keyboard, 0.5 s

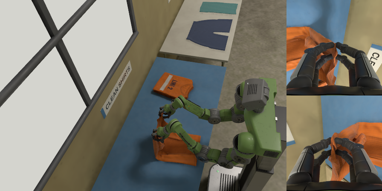R -61 1587 1132, -59 79 16, 76 61 -21, 0, tips 19 -9 144, 18 7 143, -18 8 144, -18 -8 145. L -121 1574 923, -60 78 16, -76 -62 21, 1, tips 18 9 144, 18 -7 143, -18 -9 143, -18 8 144. Base. Camera 2710, -10 76 64, 99 13 0

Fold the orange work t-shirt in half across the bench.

R> d21 r1 s7 x1 L> d22 f5 s7 x1
